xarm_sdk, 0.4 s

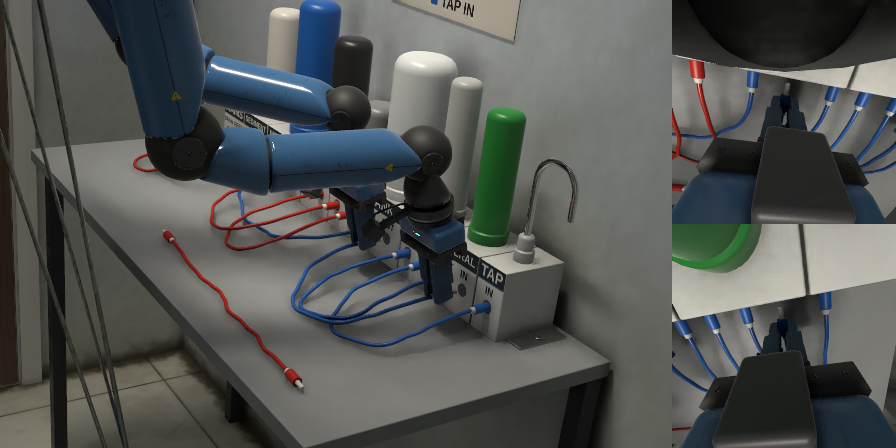R 515 -330 53, 26 0 -97, 0 -100 0, 12. L 514 -129 52, 25 0 -97, 0 -100 0, 12. Base. Camera -342 -1342 684, 51 77 -38, 85 -52 9
right.set_servo_cartesian([514.7, -329.8, 53.1, -180.0, -15.0, -0.2])
right.set_gripper_position(111)
left.set_servo_cartesian([514.5, -129.0, 52.5, 180.0, -14.6, 0.1])
left.set_gripper_position(113)
base.move(0.0, 0.0, 0.0)

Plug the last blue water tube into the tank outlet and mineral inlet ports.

right.set_servo_cartesian([523.7, -330.3, 52.4, -180.0, -15.0, -0.2])
right.set_gripper_position(4)
left.set_servo_cartesian([523.1, -129.7, 52.0, 180.1, -14.6, 0.1])
left.set_gripper_position(0)
